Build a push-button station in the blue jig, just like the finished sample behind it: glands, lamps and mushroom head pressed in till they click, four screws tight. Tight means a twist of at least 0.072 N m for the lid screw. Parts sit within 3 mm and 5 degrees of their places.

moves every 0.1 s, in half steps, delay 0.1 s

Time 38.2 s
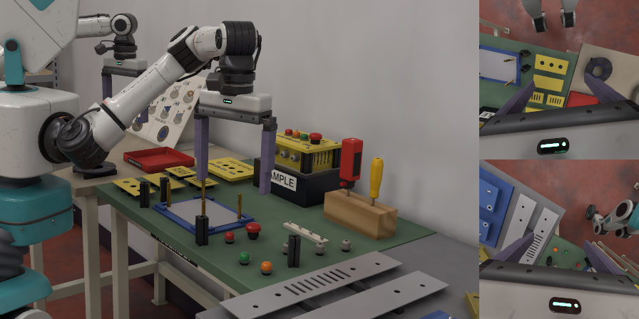C516 R501589520500600500416500554128e476533590 L422594685500600500416500554128e348539692

hold
B500500498
B500500492
B500500484
B500500476
R500500497 L501500499 B500500468
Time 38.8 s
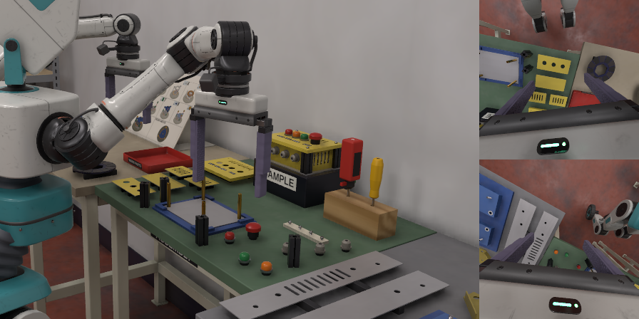C516 R498589515500600500418500557128e476533587 L425594683500600500418500557128e351539692

B500500461
B500500455
B500500448
B500500442
R499500499 L501500499 B500500437
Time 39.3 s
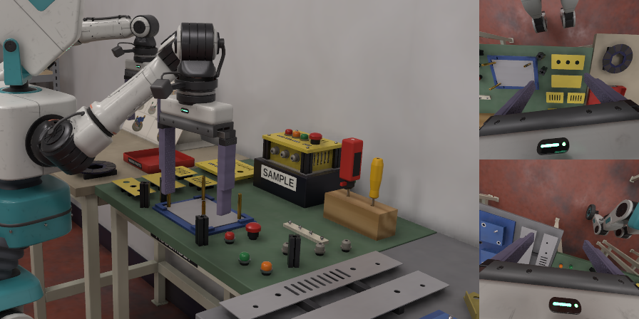C516 R483588493500600500429500571128e473533569 L440594670500600500429500570128e367539693

B500500432
B500500428
B500500425
B500500423
B500500421
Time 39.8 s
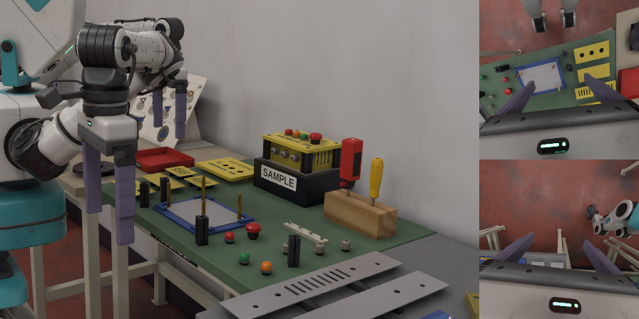C516 R450588463500600500451500587128e463533540 L459594646500600500451500587128e394539687

R499500499 B500500420
B500500420
B500500420
B500500422
B500500424
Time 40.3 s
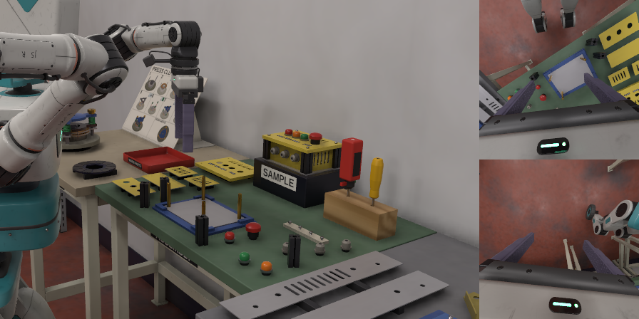C516 R406588442500600500481500598128e442533511 L470594613500600500480500598128e422539673

B500500427
B500500430
R501500501 B500500435
B500500440
B500500446
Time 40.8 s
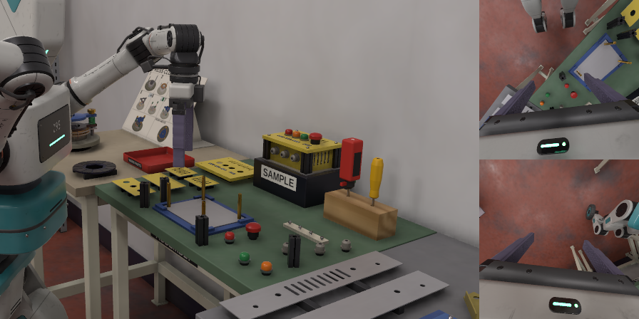C516 R364589436500600500508500600128e416533492 L472594583500600500507500600128e442539653

B500500452
B500500458
B500500465
R503500500 B500500473
L500500503 B500500481
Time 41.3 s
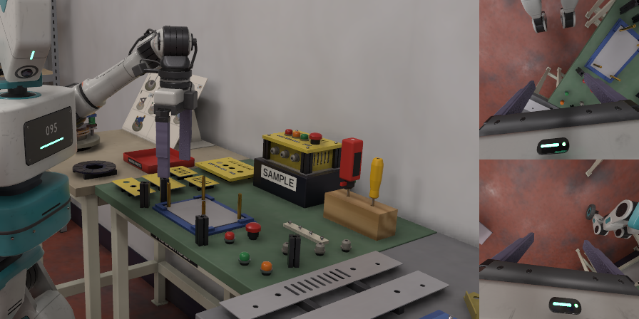C516 R338589438500600500524500597128e397533484 L469594565500600500524500597128e451539638

B500500488
B501500495
B510500500
R503500500 B525500501
B539500500
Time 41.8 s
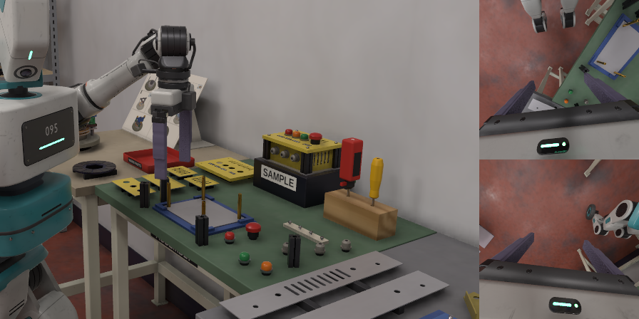C516 R336588438501600500527500596128e395533483 L470594562500600500527500596128e455539635

B549500499
B553500499
B550500500
L500500500 B541500500
B529500500
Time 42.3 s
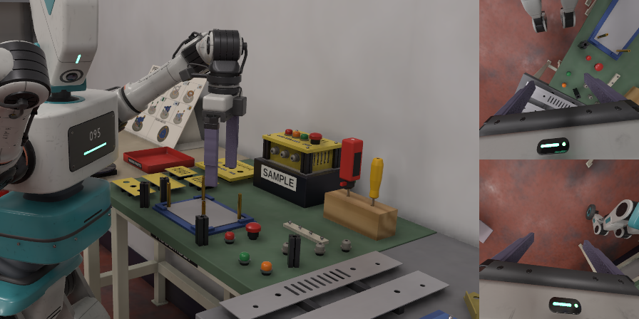C516 R363589430500600500527500596128e420533476 L497595554500600500527500596128e480539628

B513500500
B501500504
B498500512
B499500523
L504502501 B500500534
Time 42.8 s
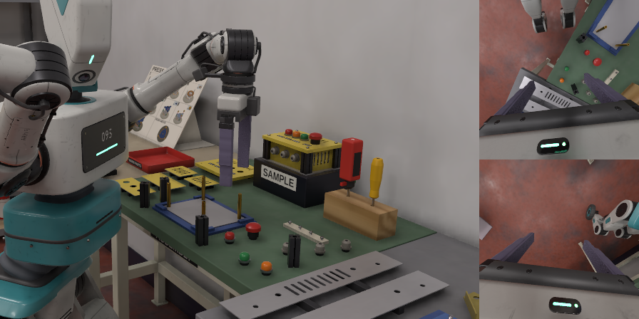C516 R371589429500600500525500597128e429533474 L502594556500600500524500597128e486539627

R503500500 B500500544
B501500552
R503500500 B501500559
L501500501 B500500565
B500500570
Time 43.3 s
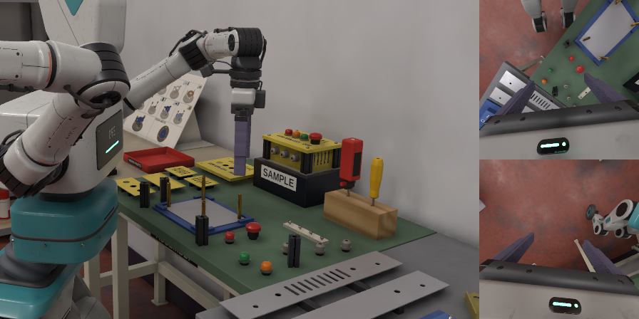C516 R403589427500600500505500600128e448533482 L506594577500600500505500600128e477539643

B500500574
B500500576
B500500577
R500498500 L499500501 B500500576
B500500574
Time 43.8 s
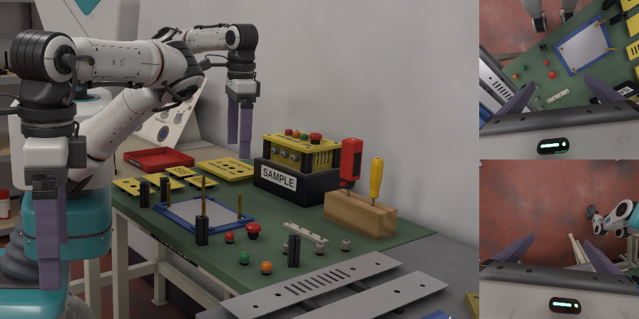C516 R448589435500600500476500597128e475534501 L503594610500600500476500597128e456539664

L500500500 B500500571
B500500566
B500500559
B500500551
R499502499 B500500543
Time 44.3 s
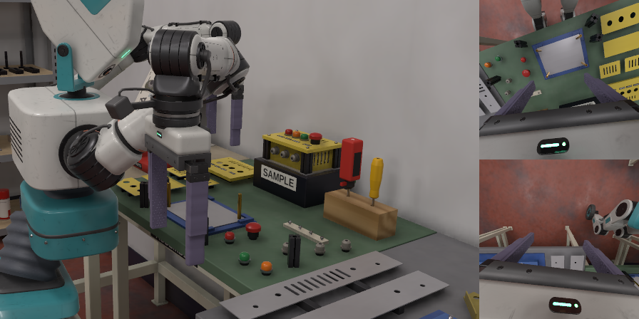C516 R484588453500600500452500588128e494534525 L492594636500600500452500588128e433539677

L501500499 B500500534
R499500499 B500500524
B500500513
R497500497 L500500497
hold
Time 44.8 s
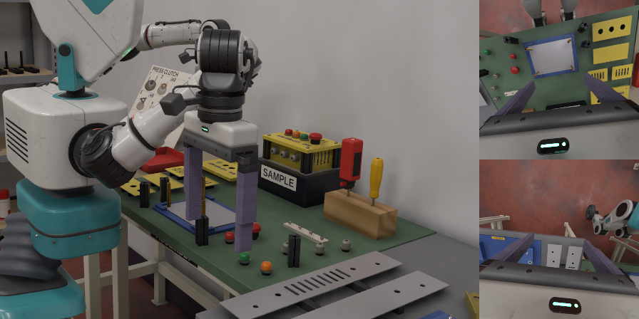C516 R496588463500600500444500583128e500533537 L487594645500600500443500583128e422539680

hold
hold
R514506523500502500493 L489508509498508496500
R529514545500506500480 L475518518498516490494
R542518567500508500500 L462526530496524486500
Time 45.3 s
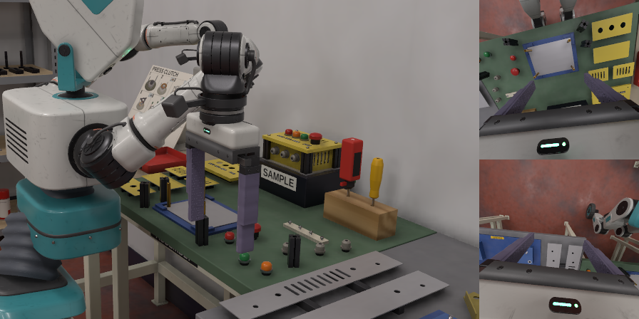C516 R497590465500600500445500584128e500534538 L485596646502600499447502585128e421539682

R549522580500510500478 L453530533496528483491
R554524587500510500500 L452532535498530482500
R554524587500510500487 L453532533498532482496
R554524587503512500500e495532577 L452532532496532483500e421534558
R554526587503512500489e480512573 L451532534496530483496
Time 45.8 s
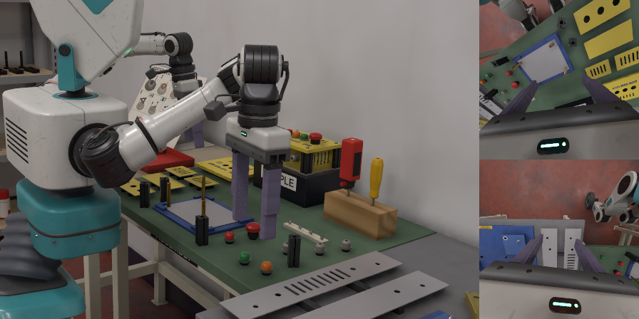C516 R511596488500600499454501589083e504544559 L473604655519598494474511596115e402546701

R552526585501510499500e477514571 L451530534496530483500
R551524587500510500489e482530567 L451530534496532483496
R550526588500512500500 L451532534498532485500
R547528588501512499491 L452532532498530485497
R543532590501514499500 L451530531496530483500
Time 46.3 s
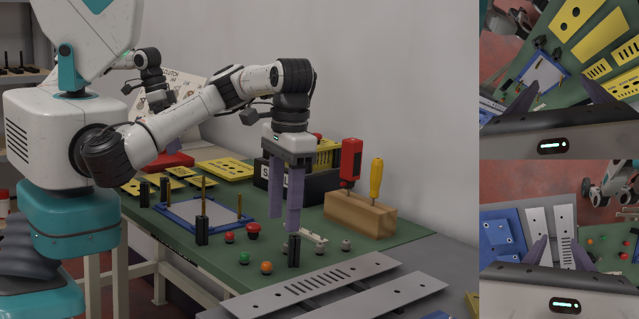C516 R526604513499600499464501593052e499552579 L459613664532593483507516599104e376560714

R540534590501514499494 L449530532496530483496
R533536592503514500500 L449532532498530482500
R527534586503516500500e467526546 L452528529498530485500
R515522552e466482526 L471516517498518490500
R505506515e469444504 L492506506
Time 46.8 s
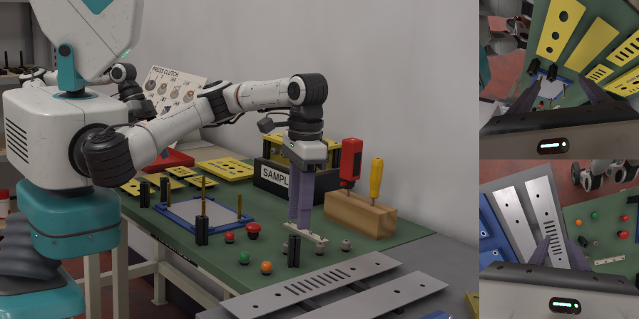C516 R535613537499600500477500597046e492563594 L445621673541586470536515592100e349576713

Re471430490
R500500497500500500500e471430484 L500500500501500501500
Re472432480
R500498500e472432474
Re472434469
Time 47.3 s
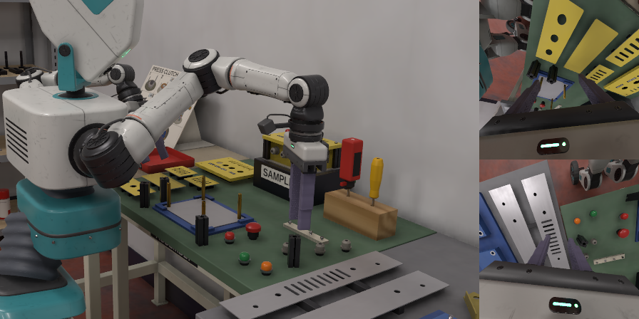C516 R535613537499600500477500597046e484545592 L445621673541586470537514592100e346577713

Re473438465
Re474442460
Re477446454
R501506514500504500500e479462470 L493504505500504497496
R504526552500512500500e482496511 L473516518498518490500
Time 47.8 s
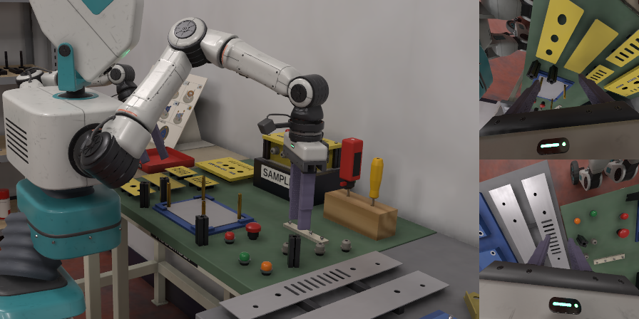C516 R535613538500600500478500598046e477529581 L445622673541586470538514592100e347577713

R505534569500514500500e486508525 L462524525496522486500
R502520542500508500500e489494501 L477514517497512492500
Re490478478 L493502502501504499500
R501508511500504500500e494484483 L493504502501506499497
R501526550500512500500e492506515 L471518517498518490500
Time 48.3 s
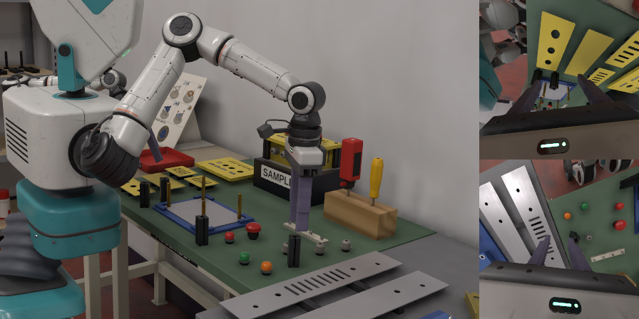C516 R536619548500600500486500599046e473526581 L439625676543583464549512586093e337581709

R502536572500516500500e493514526 L453530531496528483496
R500532559500514500500e494506513 L446530532498530482500
R502520537501508499500e496498502 L446528530498530482496
R501508517501504499500e497498497 L449528529496530483500
L455526526498528485500
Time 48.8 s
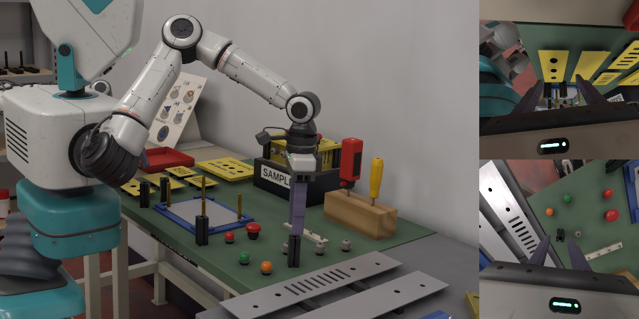C516 R536626562500600500497500600046e472527584 L426632684544574450571505570085e324585701

L466520520499520489500
L479512514500512494500
L492506506501506499500
hold
hold
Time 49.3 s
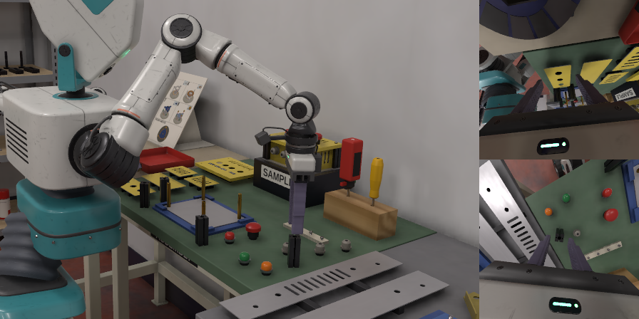C516 R536626562500600500497500600046e471527583 L419636688542571443580500559085e321586698

L500500500
hold
hold
R500522500
R499546501500498500500
R499558501
